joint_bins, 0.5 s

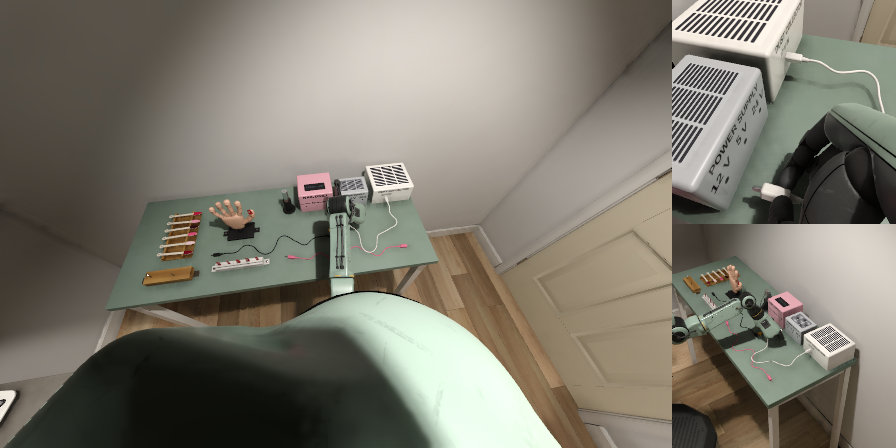R joints -27 16 90 -16 -79 96, 651 247 36, 25 52 -82, 53 -78 -34, 1, tips 24 40 128, 25 67 131, 8 54 75, -14 52 67. Torso joints 646. Base. Head 25 56. Camera 94 30 834, 51 24 -83, 43 -90 0

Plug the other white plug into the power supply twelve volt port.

126 137 115 126 131 133 0 128 128 128 128 128 128 128 128 128 128 128 128 128 128 128 128 128 128
